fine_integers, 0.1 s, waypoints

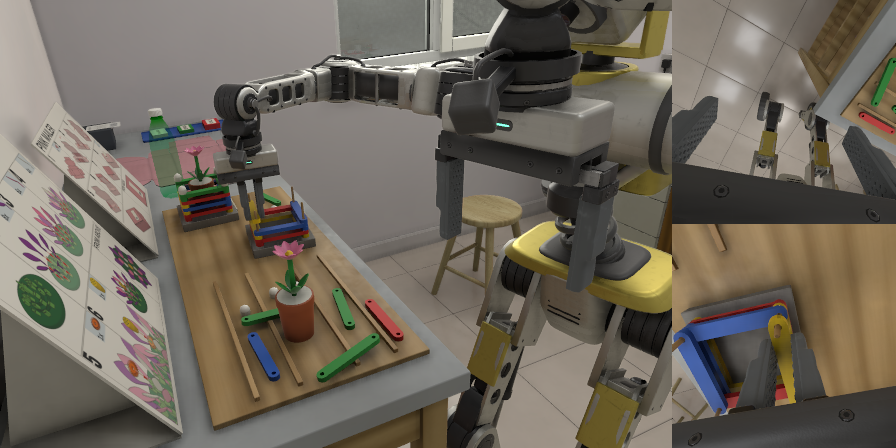R 379 -446 978, 0 0 -100, 93 -37 0, 14. L 447 140 1152, 0 0 -100, 0 -100 0, 110. Base. Camera 770 339 1355, -54 -72 -43, -78 62 -7
37941,-44582,97808,-25988,-17639,-38,1436,44664,13972,115242,31416,6,-1,11000,0,0,0

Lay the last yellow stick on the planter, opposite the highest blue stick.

37940,-44582,96108,-25990,-17644,-59,1046,44667,13972,115244,31415,7,-1,11000,17,-1,-8
